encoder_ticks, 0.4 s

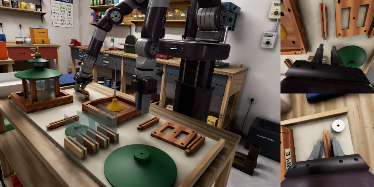R joints 14 53 65 41 -78 29 -44, 461 -393 832, 11 -51 -85, -98 -22 0, 34. L joints 2 36 45 85 1 15 -3, 421 200 912, 0 0 -100, 1 100 0, 27. Torso joints 846. Base. Camera 810 690 1175, -58 -75 -31, -80 59 7
2202,2647,2783,2513,1162,2376,1549,34,2070,2457,2556,3010,2055,2214,2015,27,846,0,0,2048

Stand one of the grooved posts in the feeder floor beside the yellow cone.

2203,2648,2781,2514,1163,2375,1547,0,2070,2458,2556,3009,2054,2214,2015,27,846,0,0,2048
